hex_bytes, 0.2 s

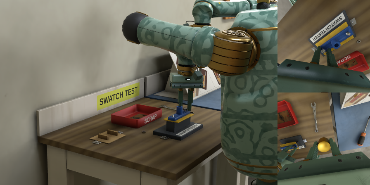R 247 325 1797, -1 100 0, 55 1 83, 37. L 171 447 1586, -1 100 0, -99 -1 -12, 21. Base. Camera 1387, 0 24 97, 100 -1 0

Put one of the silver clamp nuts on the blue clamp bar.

800800800800800800B587FD7FD7FD7EF80B2C2CF5800800800
